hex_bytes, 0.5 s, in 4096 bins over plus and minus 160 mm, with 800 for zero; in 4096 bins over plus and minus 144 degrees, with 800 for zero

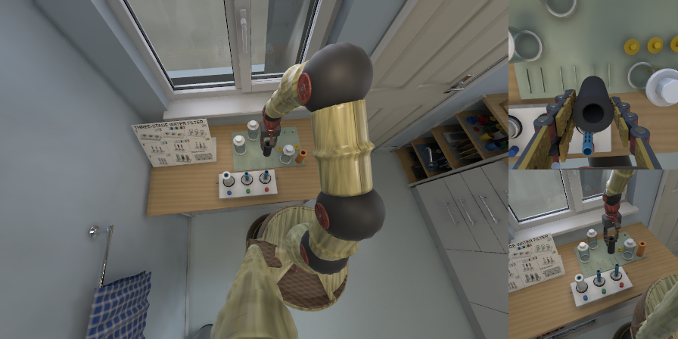R 78 833 465, 1 100 1, 100 -1 8, 46. Camera 1062, 0 93 36, 100 0 0

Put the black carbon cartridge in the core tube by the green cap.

42441B632800800800B90
